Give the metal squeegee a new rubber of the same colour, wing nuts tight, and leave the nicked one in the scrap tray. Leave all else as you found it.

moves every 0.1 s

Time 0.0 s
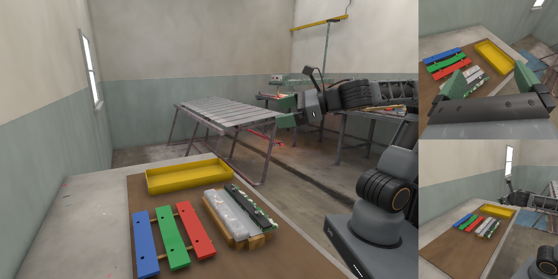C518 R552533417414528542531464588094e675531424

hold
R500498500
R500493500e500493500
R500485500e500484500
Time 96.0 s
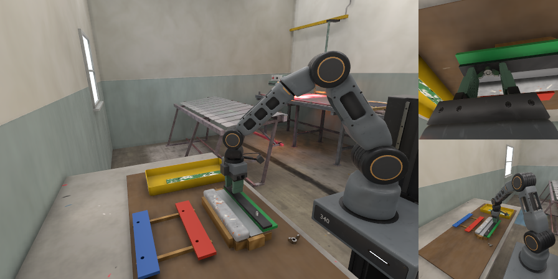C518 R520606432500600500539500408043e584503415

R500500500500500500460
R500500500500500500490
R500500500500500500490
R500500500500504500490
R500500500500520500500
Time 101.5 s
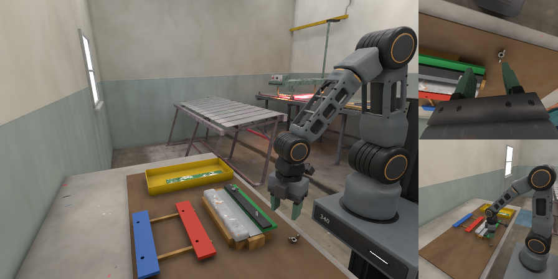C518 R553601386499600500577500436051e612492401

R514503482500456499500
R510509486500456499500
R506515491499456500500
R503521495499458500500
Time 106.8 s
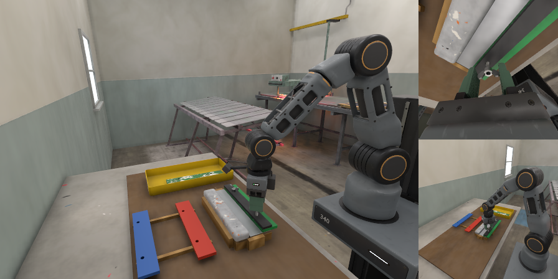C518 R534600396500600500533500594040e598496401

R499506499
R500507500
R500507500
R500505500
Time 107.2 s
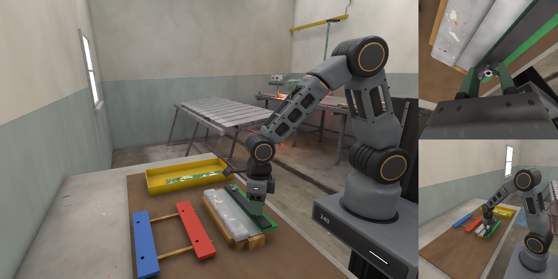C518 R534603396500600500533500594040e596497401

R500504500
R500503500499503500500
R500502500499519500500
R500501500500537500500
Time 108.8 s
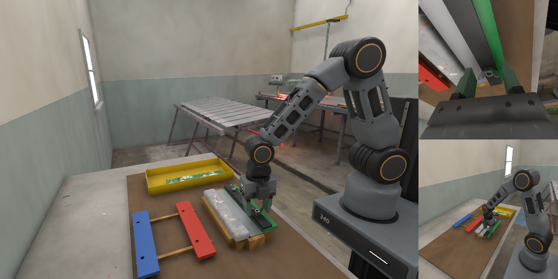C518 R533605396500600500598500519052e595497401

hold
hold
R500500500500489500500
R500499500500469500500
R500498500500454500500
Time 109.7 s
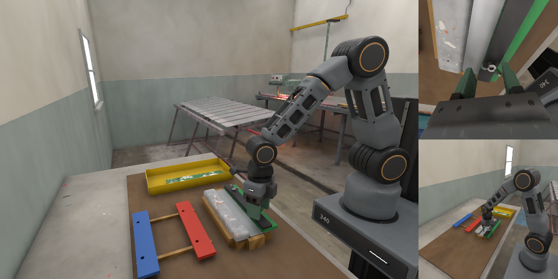C518 R534604391500600500564500576052e596497400

R500500476500519500500
R488500487499519500500
R472501496499519500500
R465501506500519501500
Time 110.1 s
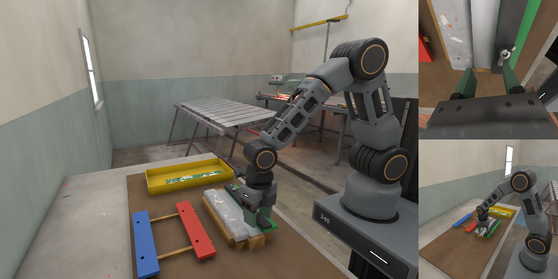C518 R531604384500600500581500558052e592499397

R471501518500519501500
R485500529500519500500
R497500539500519500500
R505500538500519500500
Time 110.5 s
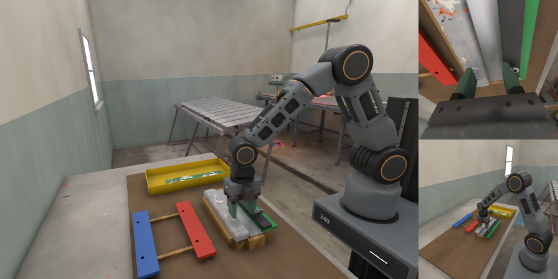C518 R522604393500600500595500532052e587501401

R509500529500519500500
R515500514500518500500
R525500498501518500500
R526500486501519500500
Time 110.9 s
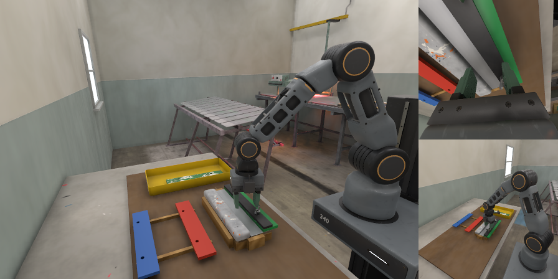C518 R528604403500600499600500500051e592498404

R516500480501519500500
R499500478500518499500
R483500476500518499500
R477501480500519500500
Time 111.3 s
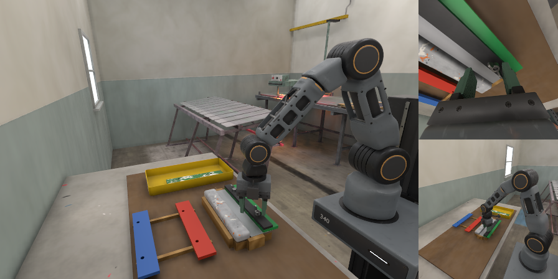C518 R529604394500600500596500471052e592498400

R480501489500519501500
R484500506499519501500
R484500524499519500500
R491500534500519500500
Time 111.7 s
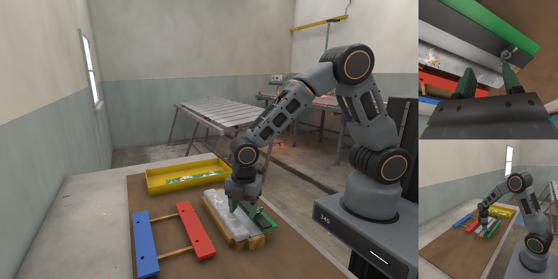C518 R522604395500600500584500445052e587501401

R504500533500518500500
R521499525500518501500
R535500518501519500500
R537500511501519500500
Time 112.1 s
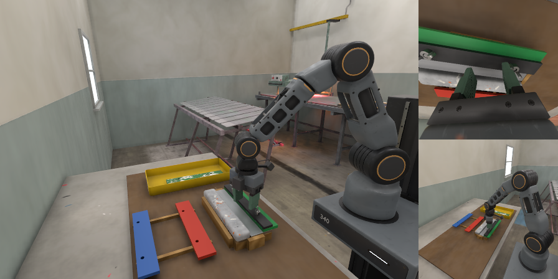C518 R529605407500600500564500423052e592498405

R531500504500518500500
R520500492500518500500
R508500476500519499500
R497500471500519499500
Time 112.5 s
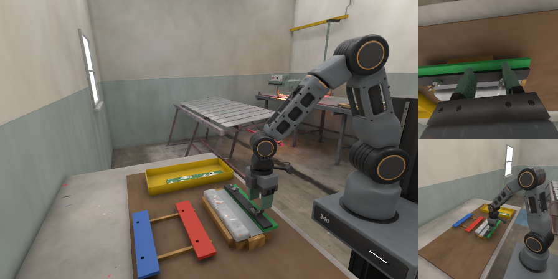C518 R538605404499600500540500408051e599496404

R488501479500518500500
R479500493500519500500
R471500505500519500500
R472501512500519500500
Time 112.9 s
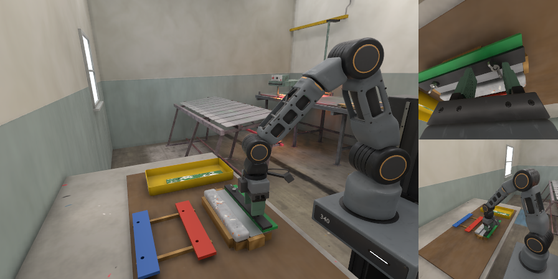C518 R532605399500600500516500401052e593498402

R482501515500519500500
R499500518500519501500
R516499523500519501500
R528500520500518500500
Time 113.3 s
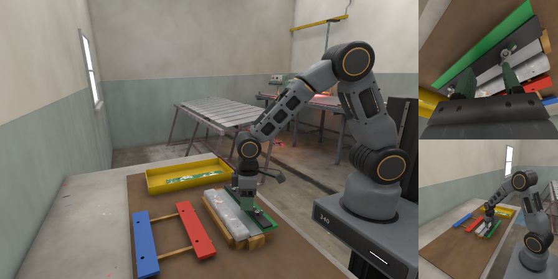C518 R528605407500600500483500402052e592498405

R532500509500518500500
R531500492500519500500
R530500476501519499500
R525500470501518499500
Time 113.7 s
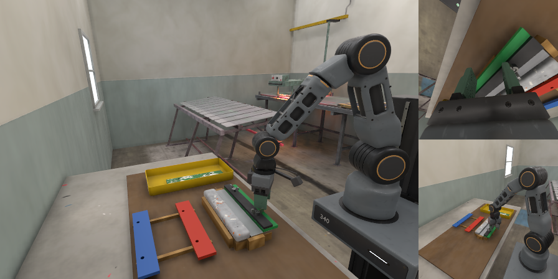C518 R540605407500600500458500409052e601495404

R516500473500518500500
R501500480499514500500
R482500486499507500500
R471500492
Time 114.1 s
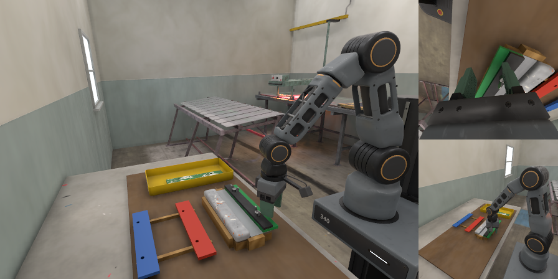C518 R543605396500600500438500421051e602495401

R470501499
R478500504
R490500503
R498500501
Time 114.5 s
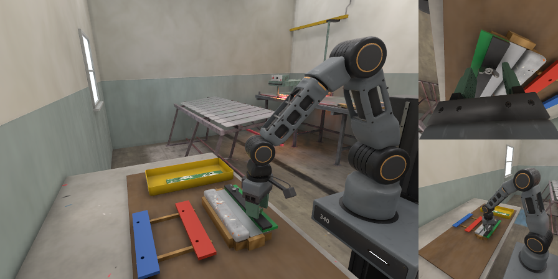C518 R534605396500600500438500421052e595497401

hold
hold
R500500500500479500500
R500500499500458500500
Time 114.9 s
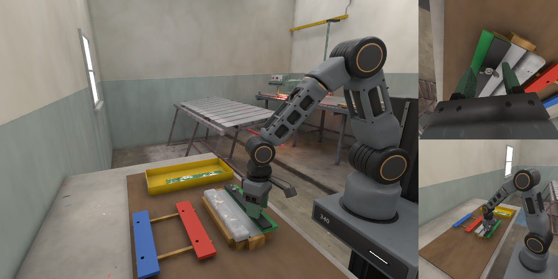C518 R534605396500600500449500414052e595497401

R500501499500451500500
R500501500500451500500
R500501500500451500500
R500500500500451500500
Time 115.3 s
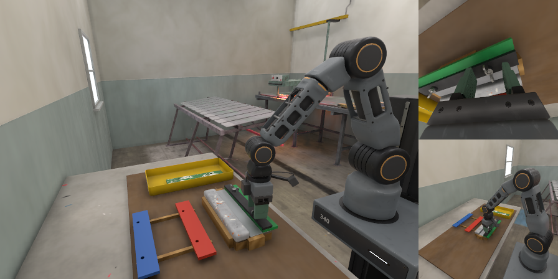C518 R534605396500600500520500402052e595497401

R500500499500451500500
R500500499500451500500
R500501500500451500500
R500501500500451500500
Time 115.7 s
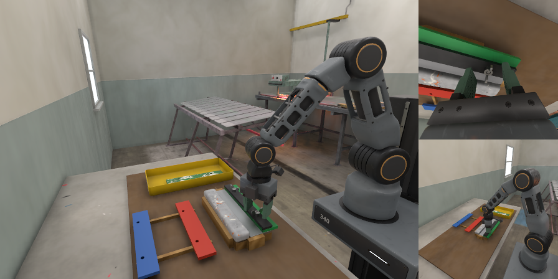C518 R534606395500600500581500442052e595497401

R500501500500451500500
R500500499500451500500
R500500499500450500500
R500500500500454500500
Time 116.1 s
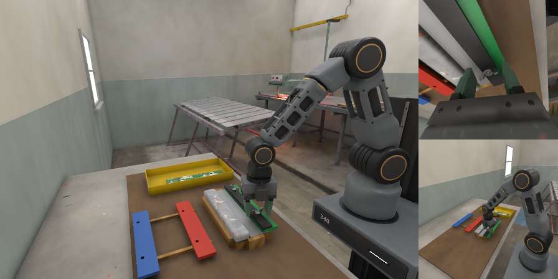C518 R534606395500600500600500503052e595497401

R500501500500472500500
R500500500500490500500
hold
R500500500500501500460
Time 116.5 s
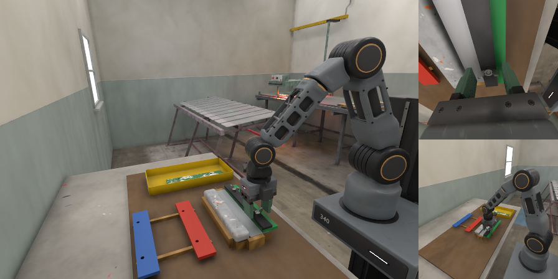C518 R534606395500600500593500538052e594497401

R500500500500501500460
R500500500500500500460
hold
R500500500500500500460
